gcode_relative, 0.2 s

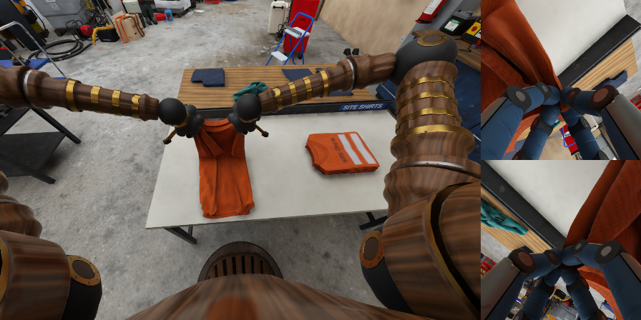R 702 -67 273, 64 1 -77, -2 100 0, 0, tips 0 -8 179, 13 0 175, -2 11 180, -12 2 179. L 699 167 274, 64 1 -77, -2 100 0, 5, tips 0 12 179, 13 -1 179, 0 -13 180, -13 -2 180. Base. Head -5 55. Camera 109 -7 805, 57 -5 -82, -9 -100 0

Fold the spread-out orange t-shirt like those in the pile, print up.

T1 G91 G1 X10.9 Y0.0 Z-0.6
T2 G91 G1 X11.5 Y0.4 Z0.4 A-0.1 B-0.3 C0.0 S0.0
M100 (base) -10.1 0.7 0.0
